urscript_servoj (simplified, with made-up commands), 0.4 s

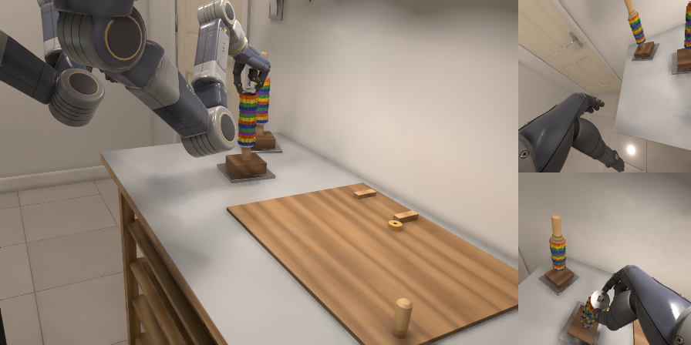R joints 14 52 -28 86 0 -96 60, 638 -206 245, 25 21 -94, 73 -68 5, 20, tips 16 22 124, 15 70 125, 7 45 63, -10 42 56, -22 42 51. L joints -53 62 61 113 -45 -97 -36, 489 163 240, 0 0 -100, -100 0 0, 96, tips 15 12 123, 21 -106 124, 4 -106 125, -13 -107 122, -28 -104 102. Torso joints 560. Base. Camera -504 -727 501, 86 36 -37, 40 -91 5
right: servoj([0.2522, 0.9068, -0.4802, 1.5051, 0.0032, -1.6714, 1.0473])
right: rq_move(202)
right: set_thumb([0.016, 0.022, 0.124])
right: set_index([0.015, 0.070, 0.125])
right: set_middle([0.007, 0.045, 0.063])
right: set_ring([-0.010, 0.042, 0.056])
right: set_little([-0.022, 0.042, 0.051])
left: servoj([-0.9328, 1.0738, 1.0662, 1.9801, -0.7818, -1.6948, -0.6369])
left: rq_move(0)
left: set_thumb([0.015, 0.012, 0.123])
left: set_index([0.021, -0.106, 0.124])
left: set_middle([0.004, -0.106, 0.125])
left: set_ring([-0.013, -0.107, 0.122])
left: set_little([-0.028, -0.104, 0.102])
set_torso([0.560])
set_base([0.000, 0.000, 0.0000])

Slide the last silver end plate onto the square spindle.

right: servoj([0.2533, 0.8973, -0.4820, 1.5033, -0.0002, -1.6602, 1.0488])
right: rq_move(242)
right: set_thumb([0.015, 0.030, 0.123])
right: set_index([0.016, 0.064, 0.124])
right: set_ring([-0.011, 0.042, 0.056])
set_base([0.000, 0.000, -0.0003])
